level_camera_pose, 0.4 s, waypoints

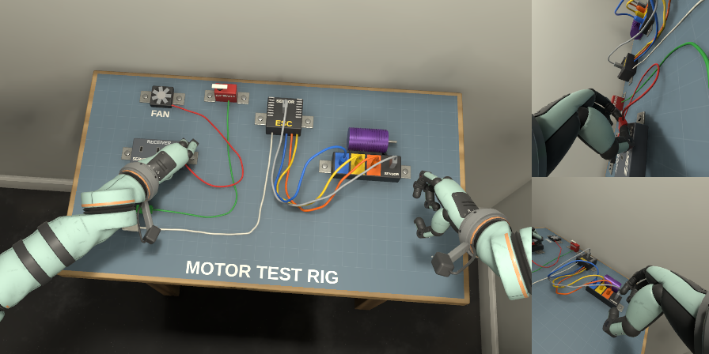R 215 820 219, -40 92 5, -1 -6 100, 16, tips 14 19 91, 14 59 92, 5 36 62. L -157 950 354, -1 87 49, -75 32 -58, 4, tips 15 -27 90, 15 -49 91, 5 -37 57. Base. Camera 979, -1 95 31, 100 1 0
R554705305460592505499494600016t500500500i500500500m500500500 L461737338499587549425532442004t500500500i500500500m500500500 B500500500

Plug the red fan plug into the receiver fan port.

R554705305460592505499494600017t501501499 L461736339499587549425532442000t501492497i502509495m500500497
